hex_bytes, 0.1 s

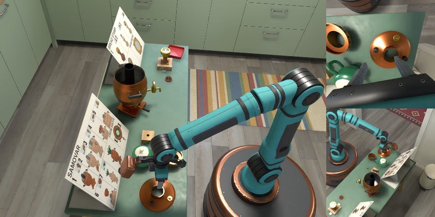R 23 1108 588, -5 100 0, 12 0 -99, 76. Base. Camera 1194, 3 75 66, 100 -4 0

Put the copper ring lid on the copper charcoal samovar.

7F484585C8088138084FB800800800
